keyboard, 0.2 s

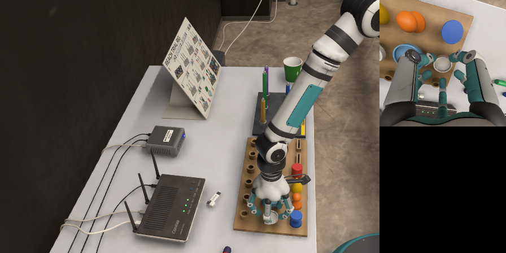R 138 1027 896, 0 100 0, -81 0 -59, 54, tips 0 -35 147, 33 -11 146, 21 28 147, -20 28 147, -33 -10 147. Base. Camera 1087, -6 61 79, 99 10 0

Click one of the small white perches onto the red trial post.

> d1 f7
